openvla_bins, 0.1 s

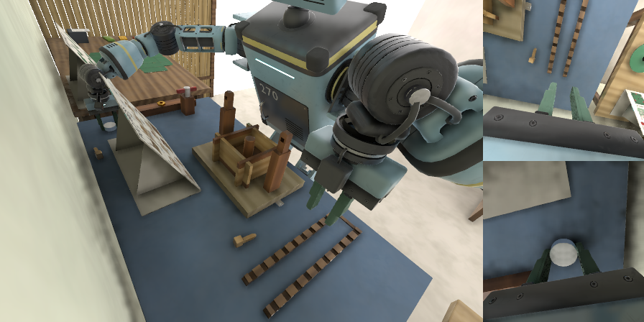R -554 -149 928, -11 75 66, -80 32 -50, 45. L 130 76 350, -10 76 64, 61 56 -56, 26. Base. Camera 567, 11 -75 -65

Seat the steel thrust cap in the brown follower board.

130 116 117 128 125 126 81 128 128 128 128 128 128 61 128 128 128
